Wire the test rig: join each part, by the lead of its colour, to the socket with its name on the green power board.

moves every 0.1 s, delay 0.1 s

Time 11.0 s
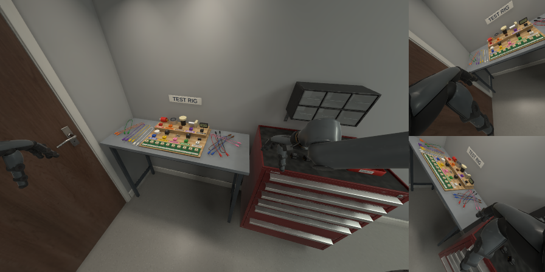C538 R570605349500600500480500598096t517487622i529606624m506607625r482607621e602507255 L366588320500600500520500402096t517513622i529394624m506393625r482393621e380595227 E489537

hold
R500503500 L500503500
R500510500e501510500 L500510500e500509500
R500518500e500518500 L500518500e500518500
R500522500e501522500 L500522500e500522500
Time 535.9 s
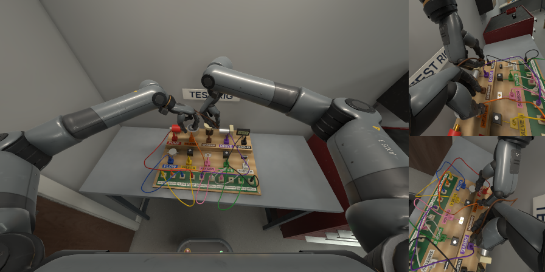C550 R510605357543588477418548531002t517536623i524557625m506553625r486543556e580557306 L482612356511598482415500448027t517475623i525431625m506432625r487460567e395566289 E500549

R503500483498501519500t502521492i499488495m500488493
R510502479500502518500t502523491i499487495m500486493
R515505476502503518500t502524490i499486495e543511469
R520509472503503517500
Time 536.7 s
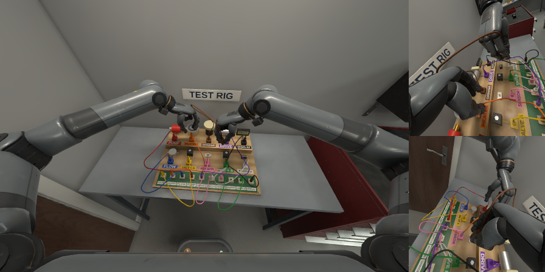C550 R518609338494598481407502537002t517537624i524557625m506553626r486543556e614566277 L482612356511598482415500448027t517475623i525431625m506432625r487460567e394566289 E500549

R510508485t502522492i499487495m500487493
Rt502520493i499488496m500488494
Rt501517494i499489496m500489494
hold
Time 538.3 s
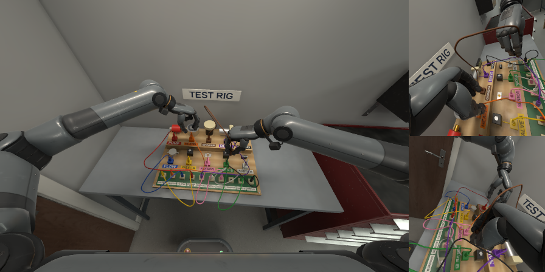C550 R527615326482598490411489545002t517536624i524557625m506553626r486543556e623561261 L482612356511598482415500448027t517475623i525431625m506432625r487460567e395566288 E500549

R510506483503503502500
R504503492
hold
hold
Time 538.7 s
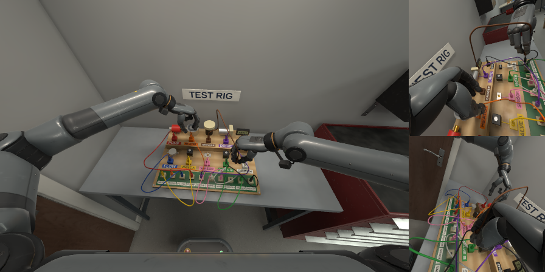C550 R532619320479598496414483549002t517536624i524557625m506553626r486543556e625554252 L482612356511598482415500448027t517475623i525431625m506432625r487460567e394566289 E500549

hold
hold
hold
L499500500
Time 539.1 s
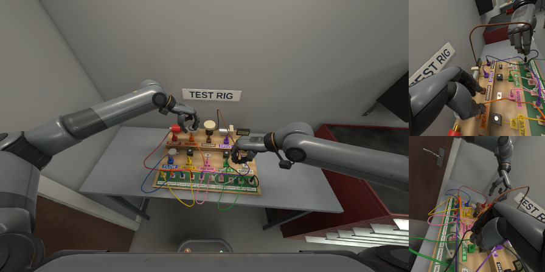C550 R532619320479598496414484548002t517536624i524557625m506553626r486543556e626554251 L482612356511598482415500448027t517475623i525431625m506432625r487460567e394566289 E500549

R500500500
hold
hold
hold
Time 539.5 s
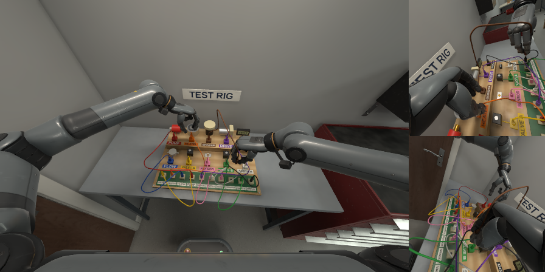C550 R532619320479598496414484549002t517536624i524557625m506553626r486543556e626554251 L482612356511598482415500448027t517475623i525431625m506432625r487460567e394566289 E500549

hold
R499508499
R498517499
R498529499
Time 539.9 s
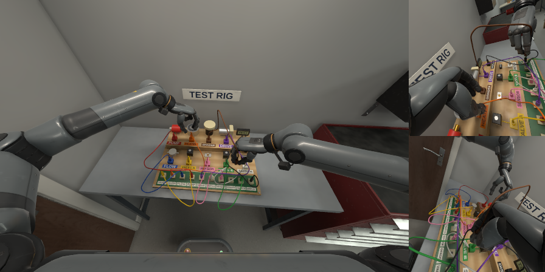C550 R532621319479598496414484549002t517536624i524557625m506553626r486543556e626554252 L482612356511598482415500448027t517475623i525431625m506432625r487460567e394566289 E500549

R499539499
R500542499
R500539499500500500500e495523504
R500530498
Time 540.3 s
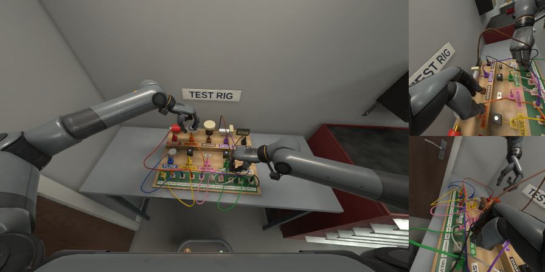C550 R531635319479598496414484548002t517536624i524557625m506553626r486543556e624565253 L482612356511598482415500448027t517475623i525431625m506432625r487460567e394566289 E500549

R499519497
R499510494
R499504492
R499502492
